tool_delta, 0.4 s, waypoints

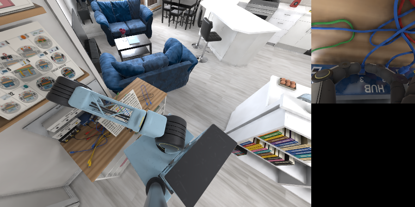R -590 1019 537, -40 90 18, -52 -6 -85, 7, tips 0 -17 158, 30 127 154, 0 14 161, -30 127 155. Base. Camera 1898, 0 84 54, 100 0 0

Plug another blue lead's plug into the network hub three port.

R501501499500500500501t500498499i500498503m500504498r500498502 B500500500
